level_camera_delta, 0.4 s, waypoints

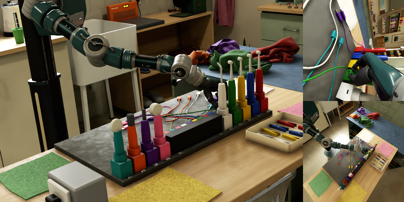R 211 648 1646, 35 83 -44, 79 0 62, 0, tips 16 35 124, 17 56 125, 6 45 63, -10 43 56, -22 42 51. Base. Camera 710, -3 34 94, 100 8 0

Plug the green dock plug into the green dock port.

R500500495499501500499t501533484i505467481m500500499r500500500l500500500 B500500500
